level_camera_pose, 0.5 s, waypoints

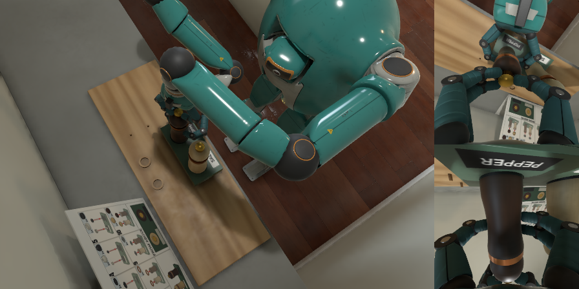R -34 910 372, -65 26 -71, 73 -1 -68, 43, tips 0 -33 131, 12 27 130, -12 27 130. L -29 823 383, 0 100 0, 83 0 -56, 16, tips 0 18 130, 12 -15 130, -12 -16 131. Base. Camera 1010, 8 94 34, 100 -9 0
R491728343435526429573499432043t500500500i500500500m500500500 L493706346500600500583500444016t500500500i500500500m500500500 B500500500

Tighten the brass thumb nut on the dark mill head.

R491728343435527429574500432029t500509498i500493498m500492497 L493706346500600500581500441002t500493496i500505498m500507497
